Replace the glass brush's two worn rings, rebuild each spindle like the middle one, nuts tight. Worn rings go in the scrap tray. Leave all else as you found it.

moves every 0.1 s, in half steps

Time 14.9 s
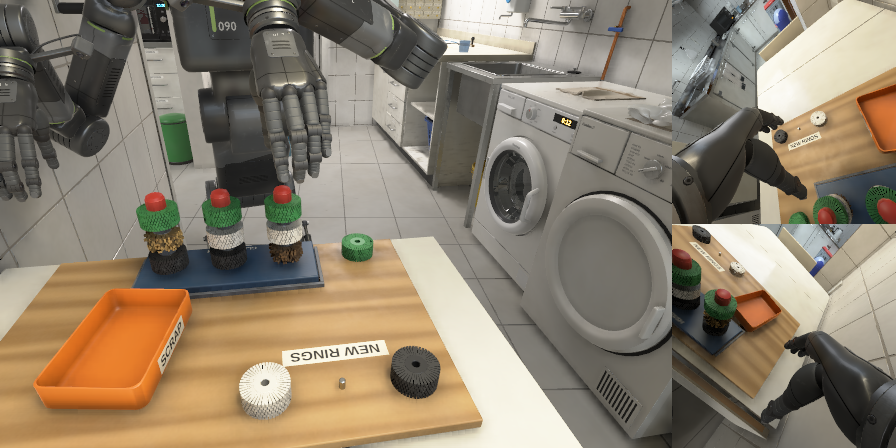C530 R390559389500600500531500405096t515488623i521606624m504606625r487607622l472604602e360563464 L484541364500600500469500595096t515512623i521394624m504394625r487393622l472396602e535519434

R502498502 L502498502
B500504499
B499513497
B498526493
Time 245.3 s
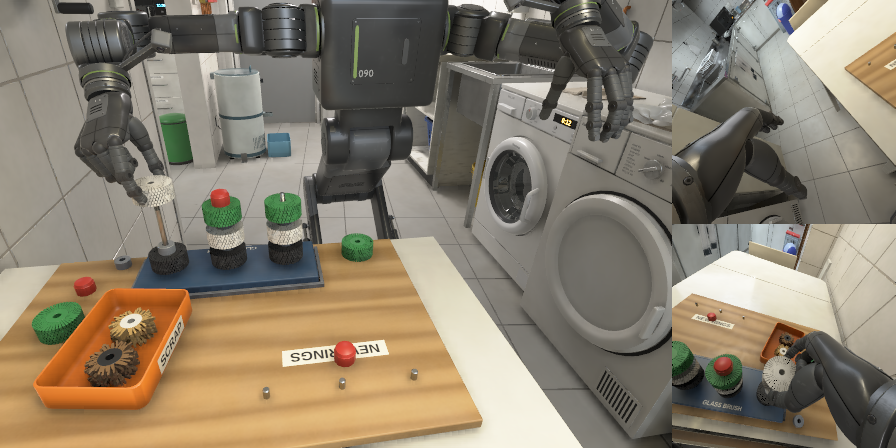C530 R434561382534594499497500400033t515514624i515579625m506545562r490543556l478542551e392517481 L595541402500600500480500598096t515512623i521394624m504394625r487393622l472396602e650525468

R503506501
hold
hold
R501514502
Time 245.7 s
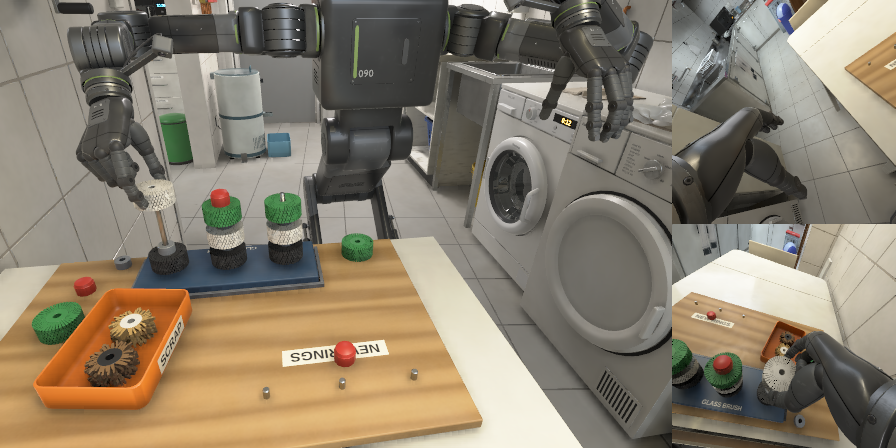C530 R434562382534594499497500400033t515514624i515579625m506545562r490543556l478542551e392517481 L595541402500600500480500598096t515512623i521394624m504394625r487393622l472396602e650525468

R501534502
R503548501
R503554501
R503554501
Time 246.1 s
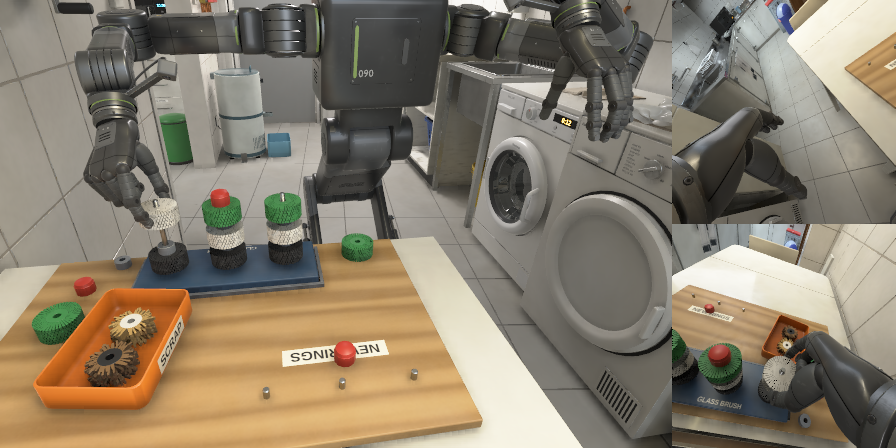C530 R434571382534594499497500400033t515514624i515579625m506545562r490543556l478542551e392516480 L595541402500600500480500598096t515512623i521394624m504394625r487393622l472396602e650525468

R501550502
R501536502
R501522502
R503510501
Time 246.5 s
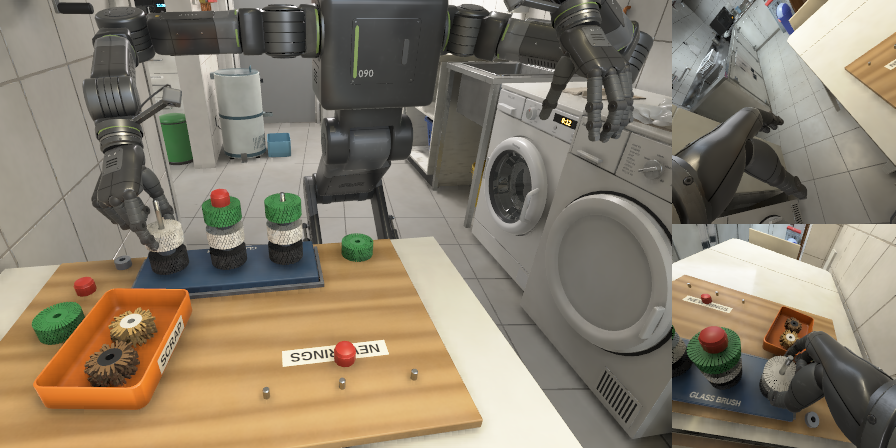C530 R434580382534594499497500400033t515514624i515579625m506545562r490543556l478542551e392516479 L595541402500600500480500598096t515512623i521394624m504394625r487393622l472396602e650525468

hold
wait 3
Rt501508499i501492499
R503496501t499500500i500499500
R503494501t500499500i500501500
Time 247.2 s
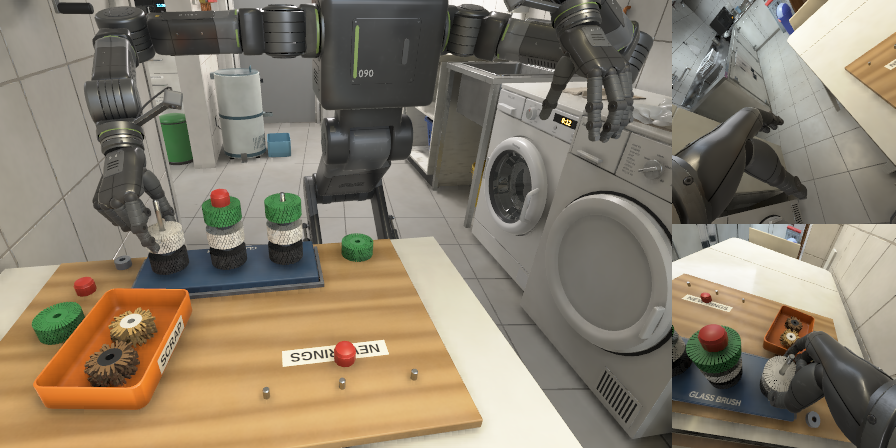C530 R434580382534594499497500400035t515513624i515580625m506545562r490543556l478542551e392516478 L595541402500600500480500598096t515512623i521394624m504394625r487393622l472396602e650525468

R502488499t500499500i500502500
R500472500t500498500i500502500
R501452502t500497500i500502500
R503428501t500492500i500508500m500499504r500498503l501498502
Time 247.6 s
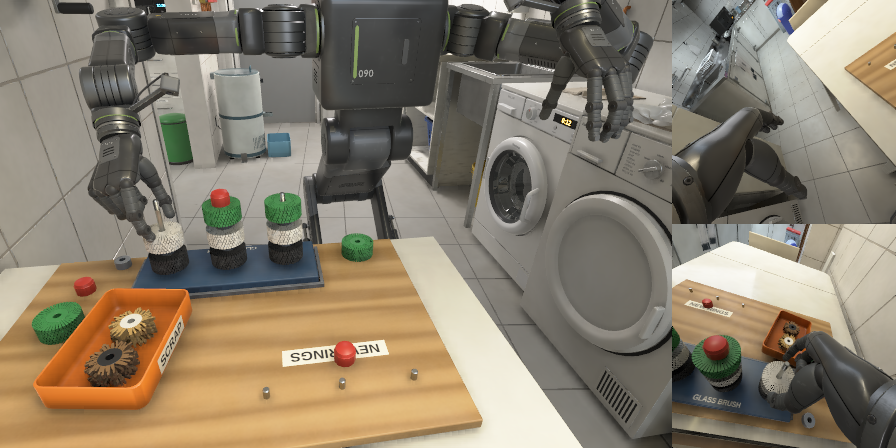C530 R434573382534594499496500400039t515510624i515582625m506545563r490543556l478542551e392516480 L595541402500600500480500598096t515512623i521394624m504394625r487393622l472396602e650525468

R499418503m500499506r500499503l500499503
R484432508m500501507r500498507l501498505e498508518
R465462514m500500506l500499504e498512524 Le497504497
R445506519m500500505r500500504e499510530
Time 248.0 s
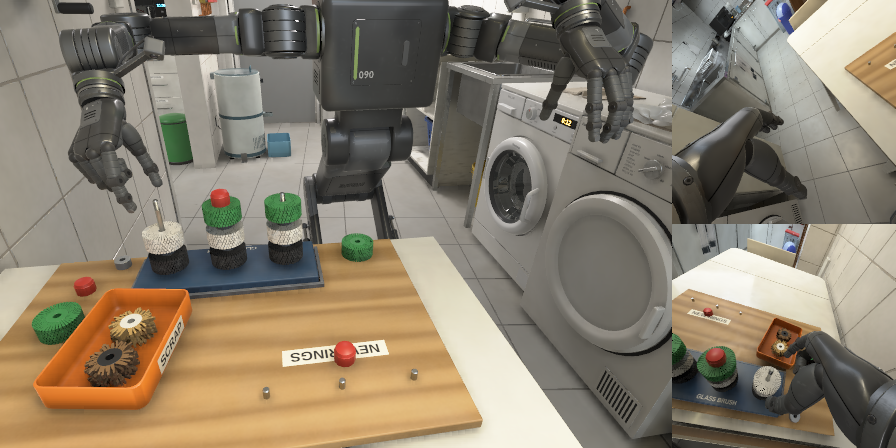C530 R429562383534594498496500400048t515504624i515589625m506544571r490541563l478540557e392518483 L595541402500600500480500598096t515512623i521394624m504394625r487393622l472396602e649526467

R433542520m500499504r500500502l500500502e498504532
R428566524r500500502e496506531
R432568523l501500502e498506524
R445572519e498506513
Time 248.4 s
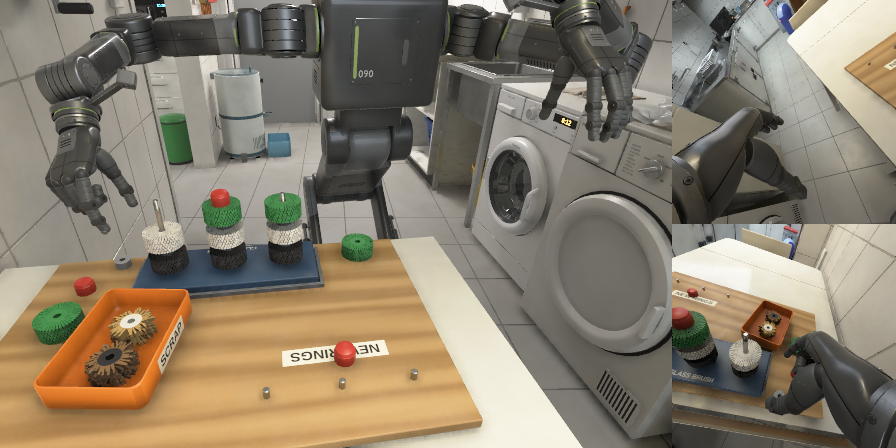C530 R414576388534594499497500400048t515503624i515589625m506543574r490541565l478540559e391519489 L595541402500600500480500598096t515512623i521394624m504394625r487393622l472396602e649526467

R460574513r500499501e500506500 Le501494502
R480562509
R493542504
R501524502
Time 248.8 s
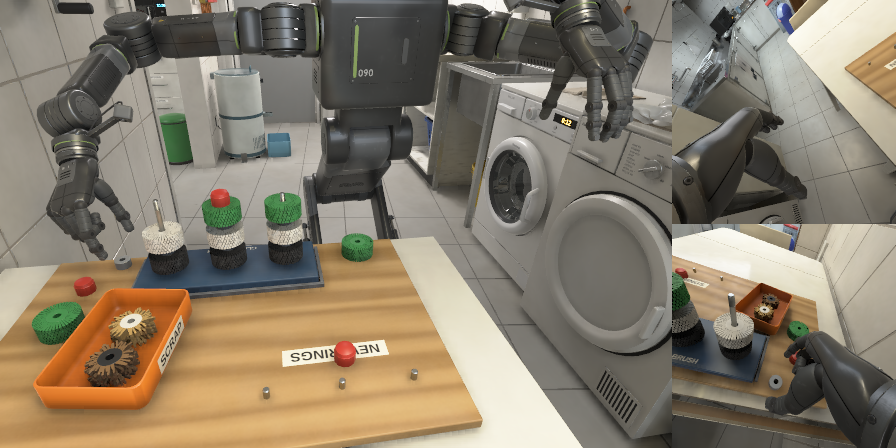C530 R409588389534594499497500400048t515504624i515589625m506543574r490540566l479540559e391519488 L595541403500600500480500598096t515512623i521394624m504394625r487393622l472396602e650525468

hold
hold
hold
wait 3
R501520502t500507500i500493500
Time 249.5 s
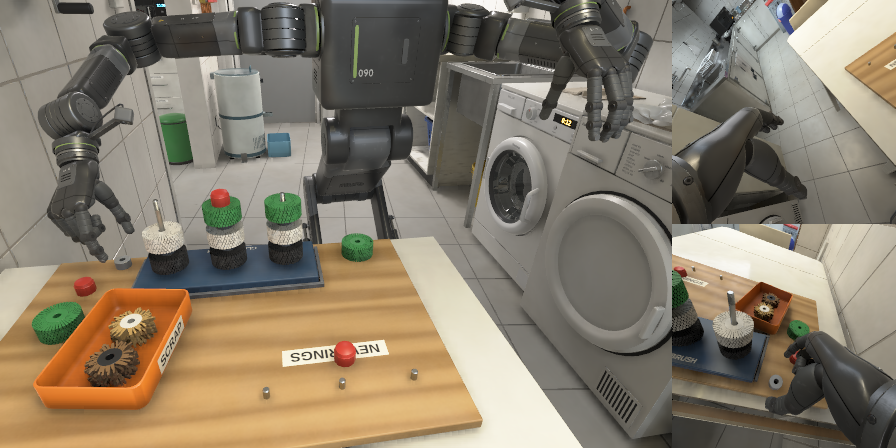C530 R409588389534594499497500400048t515504624i515589625m506543574r490540566l479540559e391519488 L595541402500600500480500598096t515512623i521394624m504394625r487393622l472396602e650525468

R501542502t500512500i500488500
R501546502t500512500i500487500
R501534502t500511500i500493500
R501518502t500503500i500495500
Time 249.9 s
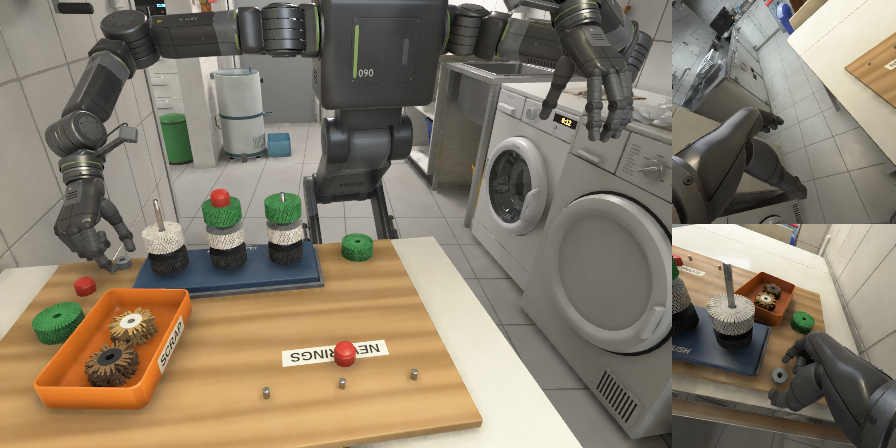C530 R409597389534594499497500400029t515516624i515576625m506543574r490540566l479540559e392519485 L595541402500600500480500598096t515512623i521394624m504394625r487393622l472396602e650525468

Rt500502500
Rt500502500i500497500
Rt500501500
Rt500501500
Rt500506500i500493500
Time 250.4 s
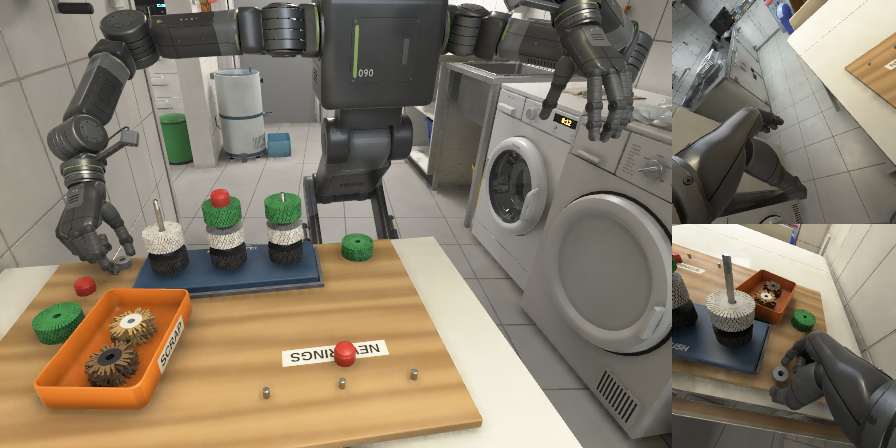C530 R409598390534594499497500400024t515519624i515573625m506543574r490540566l479540559e392519484 L595541402500600500480500598096t515512623i521394624m504394625r487393622l472396602e650525468

Rt500511500i500489500
Rt500511500i501488500
Rt500511500i500495500
Rt500501499
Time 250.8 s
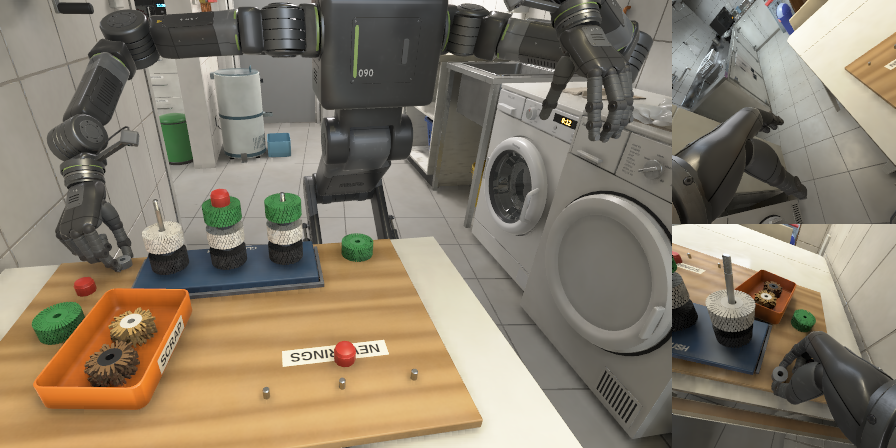C530 R409598390534594499497500400011t515529625i515565626m506543574r490540566l479540559e392519484 L595541403500600500480500598096t515512623i521394624m504394625r487393622l472396602e650525468

Rt501505498i501492497m500500499r500501499l500500499
Rt501510496i502485495m500500497r500500497l500500497
Rt501513496i502485495
Rt501515496i502487496m500500497r500500497
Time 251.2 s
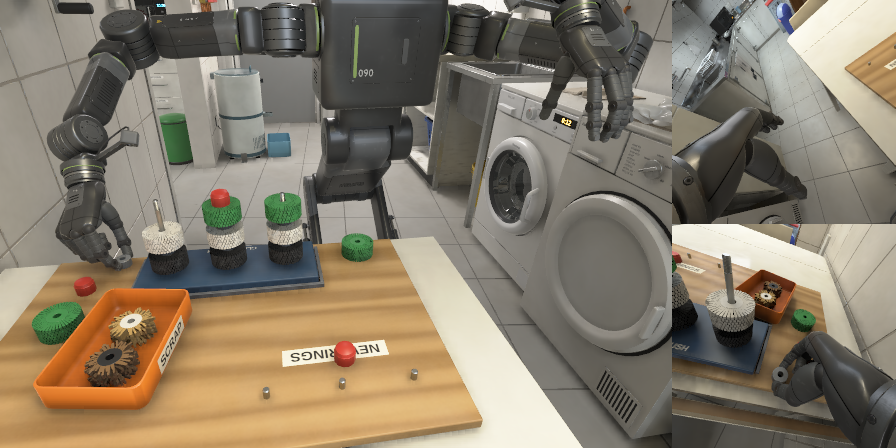C530 R409598390534594499496500400011t515528624i515563625m506544571r490540563l478540557e392519484 L595541402500600500480500598096t515512623i521394624m504394625r487393622l472396602e650525468

Rm500500497r500500497l501501498
Rm500500497l501501498
Rm500500497r500500497l501501498
R502494499m500500497l500500498
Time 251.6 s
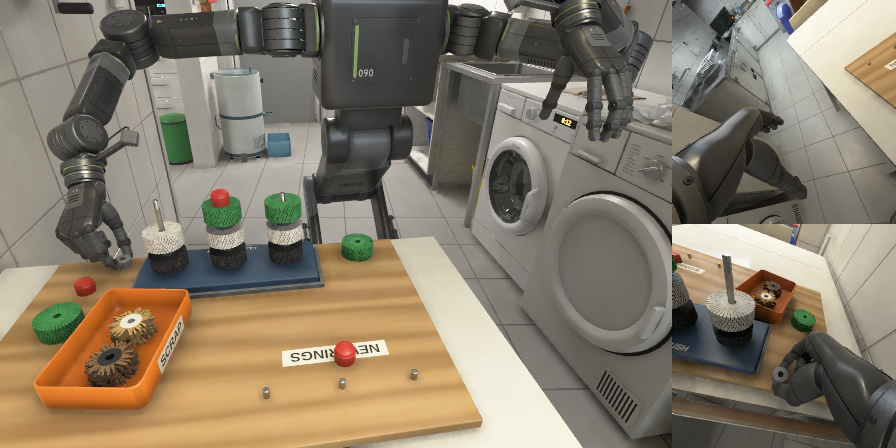C530 R409598390534594499497500400010t515528624i515563625m506544568r490540561l479541554e392519484 L595541402500600500480500598096t515512623i521394624m504394625r487393622l472396602e650525468

R502476499m500500497r500501497l500500498
R504452501
R512428498m500500497r500501498l500501498
R520410496
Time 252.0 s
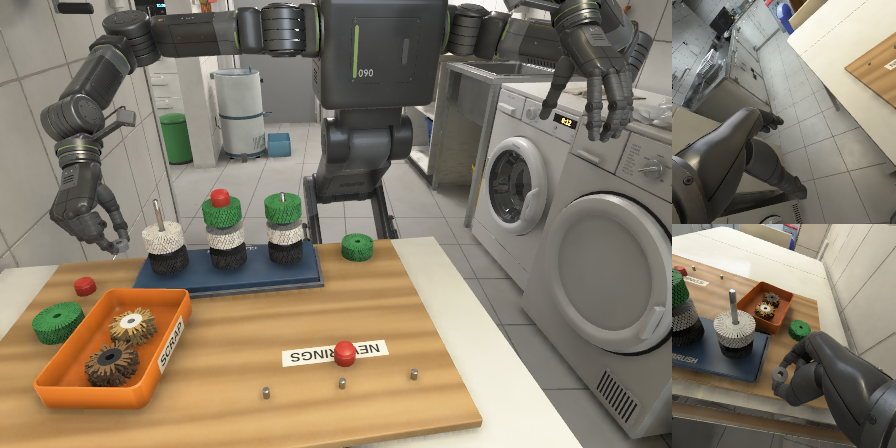C530 R411587389534594498497500400010t515528624i515563625m506544564r490541557l478541552e391519487 L595541402500600500480500598096t515512623i521394624m504394625r487393622l472396602e650525468

R533404491
R544406487m500501499r500501499e501500502
R559412480e500502487
R566418478
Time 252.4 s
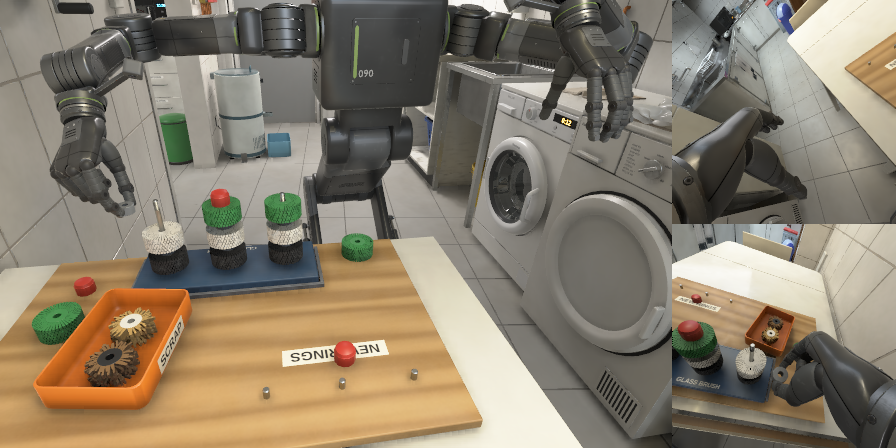C530 R419570386534594498496500400011t515528624i515563625m506545563r490542556l478542551e391519488 L595541403500600500480500598096t515512623i521394624m504394625r487393622l472396602e650525468

R570424476r499501499
R569434479
R554462484
R533492491
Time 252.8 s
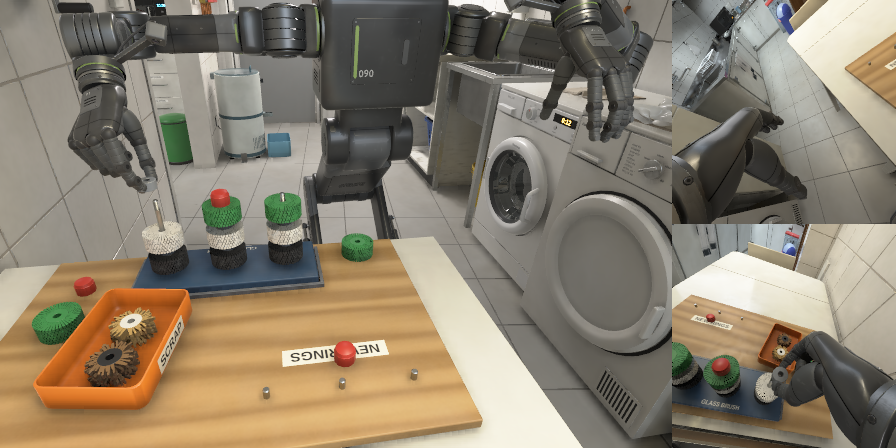C530 R433558382534594499496500400011t515528624i515563625m506545563r490542556l478542551e392517482 L595541402500600500480500598096t515512623i521394624m504394625r487393622l472396602e650525468

R514504497
hold
R503498501
hold
hold
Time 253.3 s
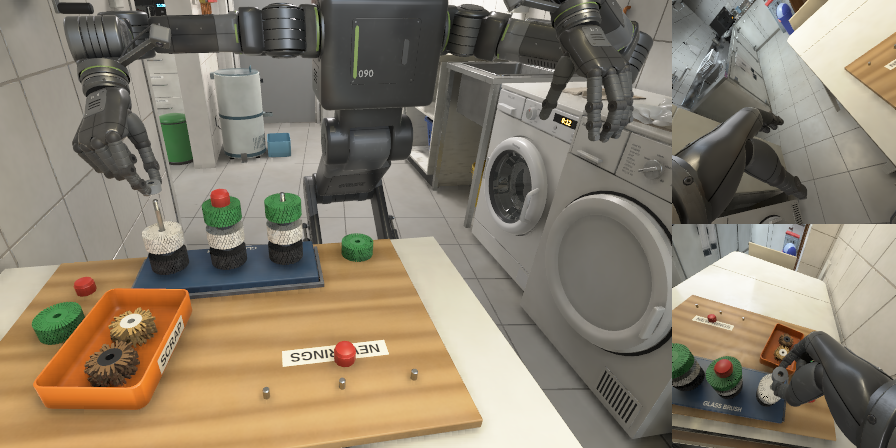C530 R434558381534594499496500400011t515528624i515563625m506545563r490542556l478542551e392517481 L595541402500600500480500598096t515512623i521394624m504394625r487393622l472396602e650525468

R503508501
R501520502
R501522502
R501516502
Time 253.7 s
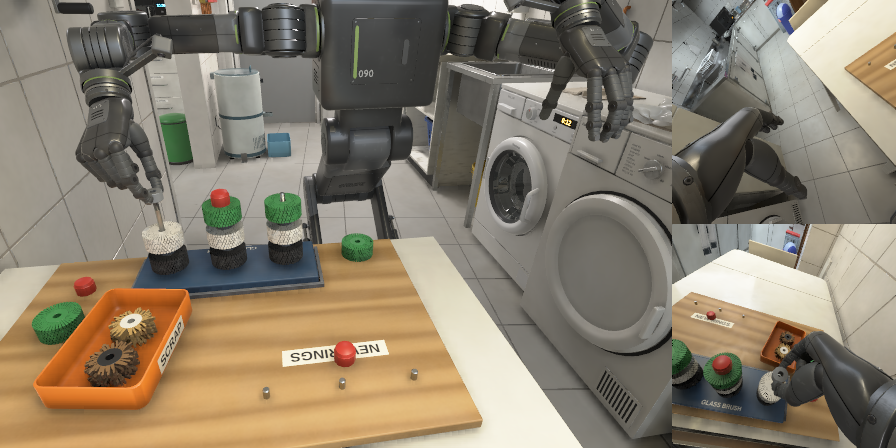C530 R434562381534594499497500400011t515528624i515563625m506545563r490542556l478542551e392517481 L595541402500600500480500598096t515512623i521394624m504394625r487393622l472396602e650525468

R503506501
hold
hold
R503514501
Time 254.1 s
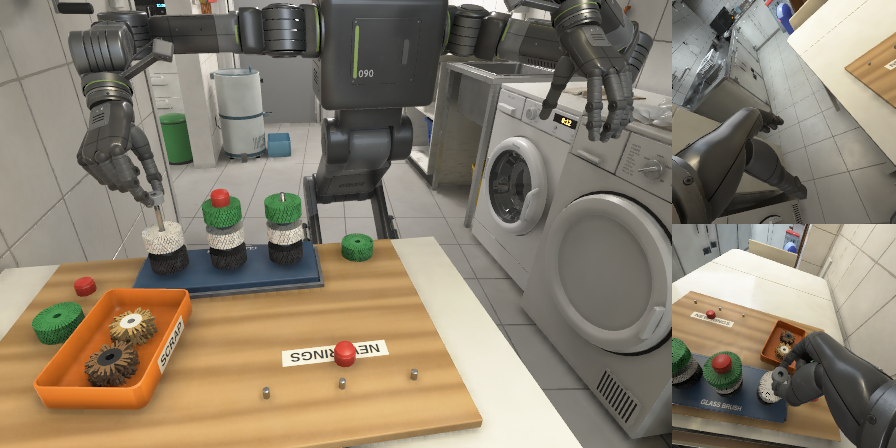C530 R434563381534594499497500400011t515528624i515563625m506545563r490542556l478542551e392517481 L595541402500600500480500598096t515512623i521394624m504394625r487393622l472396602e650525468

R503532501
R501544502
R501546502
R503538501
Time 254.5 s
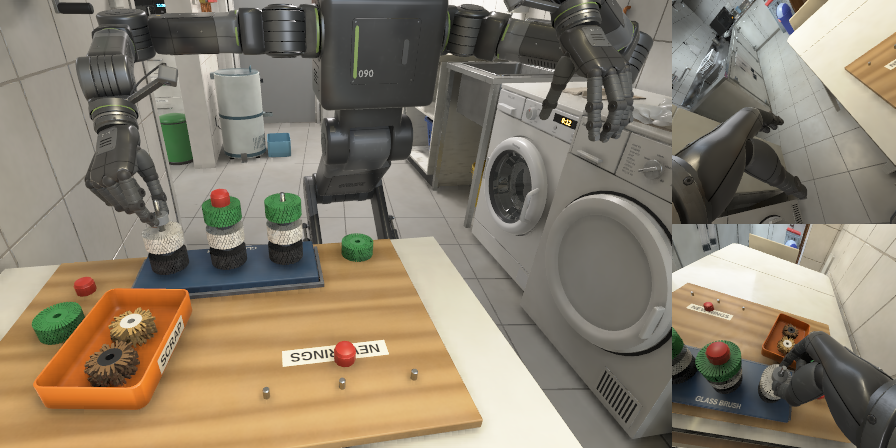C530 R434573381534594499497500400011t515528624i515563625m506545563r490542556l478542551e392517480 L595541402500600500480500598096t515512623i521394624m504394625r487393622l472396602e650525468

R503524501
R501510502
hold
hold
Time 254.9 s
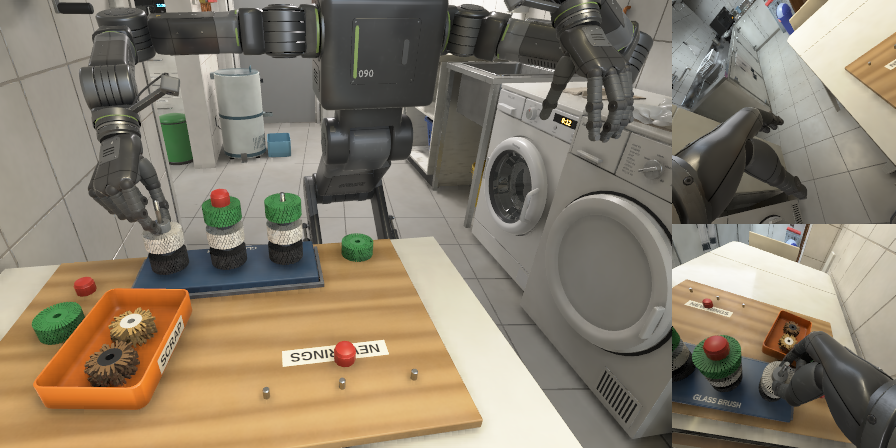C530 R434575381534594499497500400011t515528624i515563625m506545563r490542556l478542551e392516479 L595541402500600500480500598096t515512623i521394624m504394625r487393622l472396602e650525468

R502496499t501507498i501493498
Rt500499500i500499500
R503494501i500501500
R503488501t500499500i500502500
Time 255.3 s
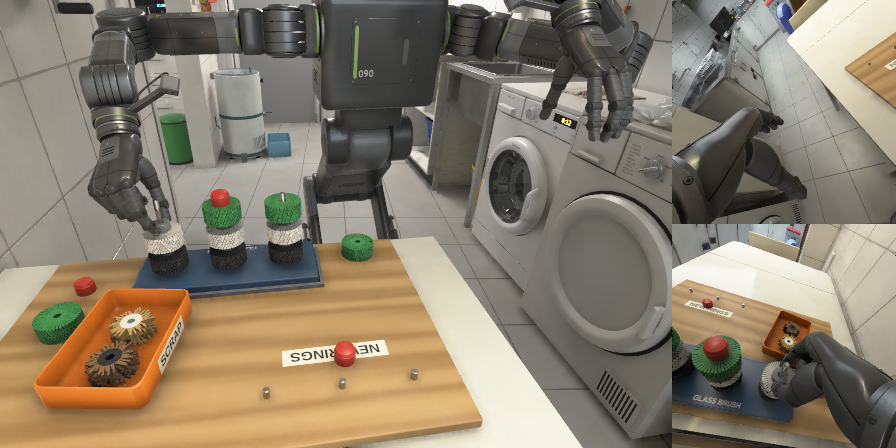C530 R434575381534594499497500400014t515526624i515564625m506545563r490542556l478542551e392516479 L595541402500600500480500598096t515512623i521394624m504394625r487393622l472396602e650525468

R503468501t500499500i500502500
R500448500t500497500i500503500
R496426495t500492500i500509500m500499504r500500503l500499501
R487422485t500487500i500514500m500498507r500499504l501498505
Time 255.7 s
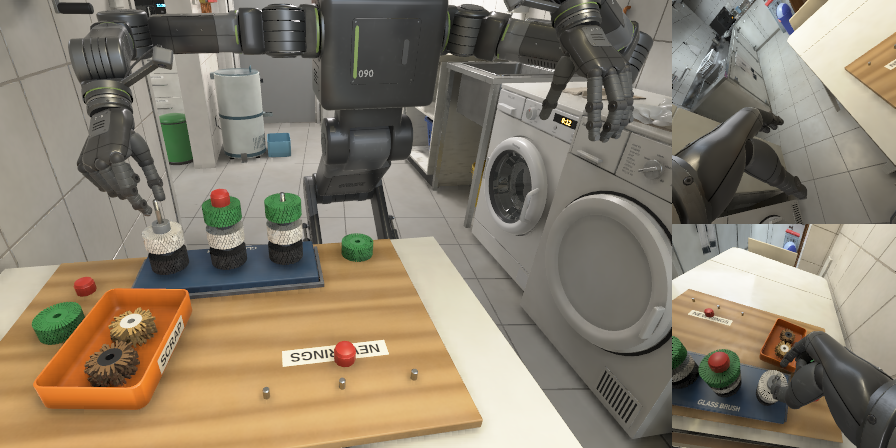C530 R433563380534594498496500400022t515521624i515571625m506544565r490542557l478541552e392516480 L595541402500600500480500598096t515512623i521394624m504394625r487393622l472396602e650525468

R466462463t500483500i500518500m500498507r500498507l500499504
R446516440t500484500i500517500m500500506l500499503
R435544427t500490500m500501505r500500503l500500502
R433548427r500500502
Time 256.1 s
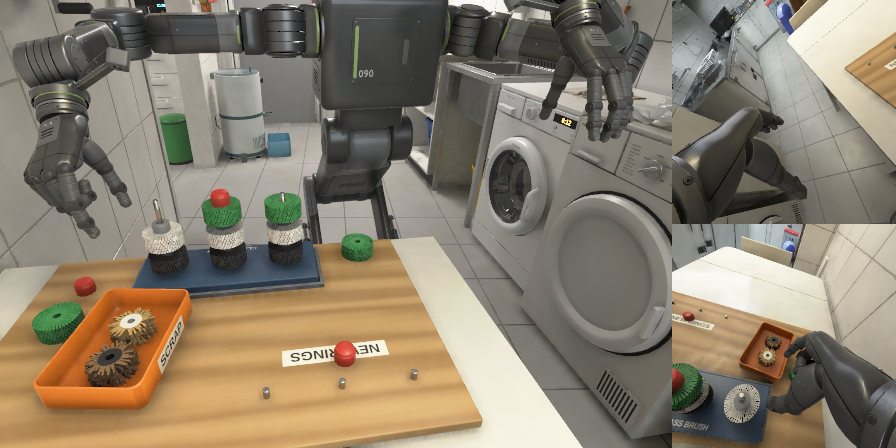C530 R421566368535594499497500400048t515504624i515590625m506543573r490541563l478540556e394515471 L595541402500600500480500598096t515512623i521394624m504394625r487393622l472396602e650525468

R434548429r500500502l501500502e523496429
R435548431r500500502e529498423
R442560439r500500502l500500502e535506421
R454570452
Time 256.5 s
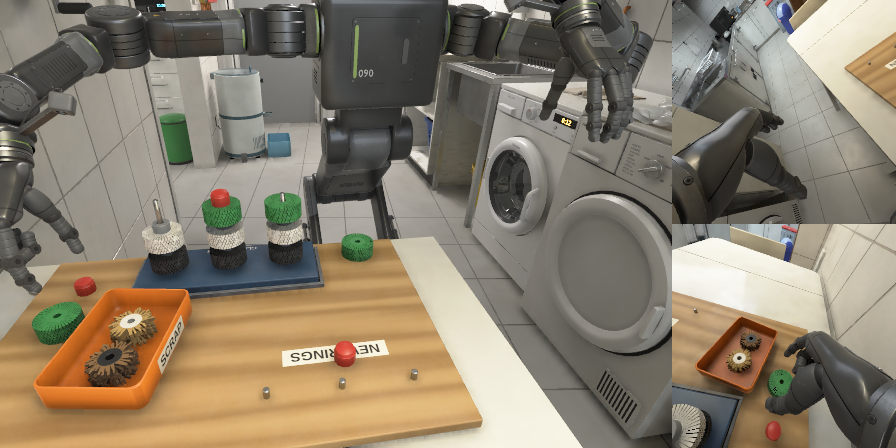C530 R408578354535594499497500400049t515503624i515591625m506544574r490541566l478540558e400515455 L595541402500600500480500598096t515512623i521394624m504394625r487393622l472396602e650525468

R474564473l500500501
R490548491
R498524501
hold
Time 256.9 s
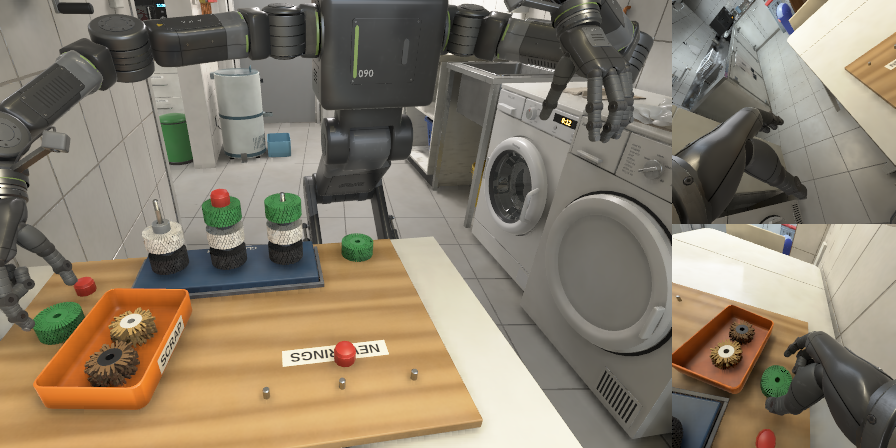C530 R406587351534594499497500400049t515503624i515591625m506544574r490541566l478540559e404520449 L595541402500600500480500598096t515512623i521394624m504394625r487393622l472396602e650525468

hold
hold
hold
hold
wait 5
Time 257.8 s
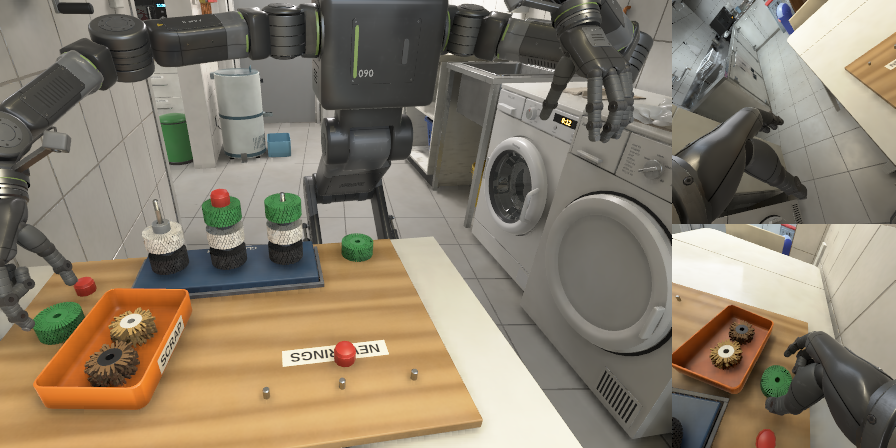C530 R406587351534594499497500400049t515503624i515591625m506544574r490541566l478540559e404520449 L595541402500600500480500598096t515512623i521394624m504394625r487393622l472396602e650525468

R501518502t500503500i500497500
R501540502t500508500i500492500m500500499r500500498l501500499
R501546502t500503500i500497500m499500500r500499500l501499500
R501534502t500499500i500501500
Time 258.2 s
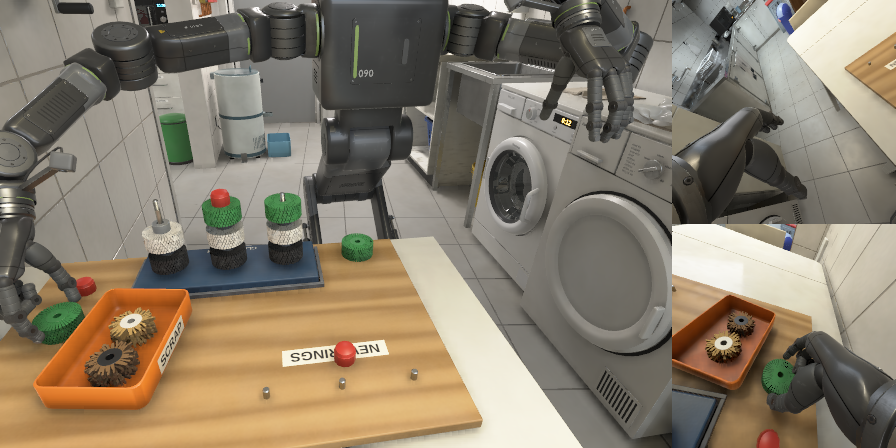C530 R406594351534594499497500400041t515508624i515585625m506544574r490540565l479539558e405523447 L595541402500600500480500598096t515512623i521394624m504394625r487393622l472396602e650525468

R501516504m500500501r500500501l500500501
Ri500502500
hold
R503496501
